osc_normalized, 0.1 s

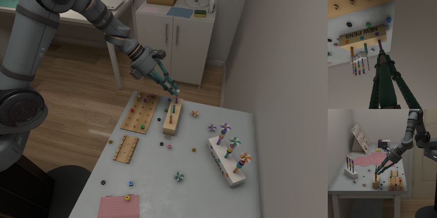R 676 144 117, 64 -29 -72, 4 94 -34, 16. Base. Camera 536 -385 647, 12 63 -77, 99 -17 1

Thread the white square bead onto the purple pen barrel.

[0.000, 0.000, 0.000, 0.000, 0.000, 0.000, 0.51, 0.000, 0.000, 0.000]
